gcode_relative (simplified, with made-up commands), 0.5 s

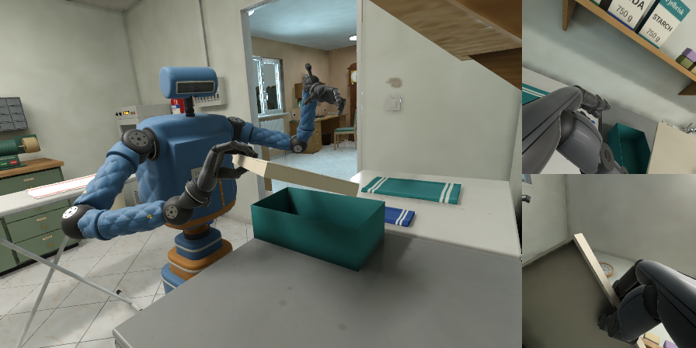R 618 -226 1094, 83 56 7, -18 15 97, 0, tips 17 35 122, 24 51 124, 6 52 124, -13 54 120. L 590 202 1200, 13 -90 -41, -97 -20 14, 96, tips 17 13 122, 29 -106 124, 6 -107 125, -18 -107 121. Camera 1046 -694 1214, -63 73 -25, 77 63 -9

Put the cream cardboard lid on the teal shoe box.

T1 G91 G1 X40.1 Y66.4 Z-4.2 A-6.2 B-0.2 C26.0 S0.0
T1 M100 (thumb) -0.9 -0.2 0.4
T1 M100 (index) 0.0 -1.4 0.2
T2 G91 G1 X-0.3 Y0.8 Z-0.4
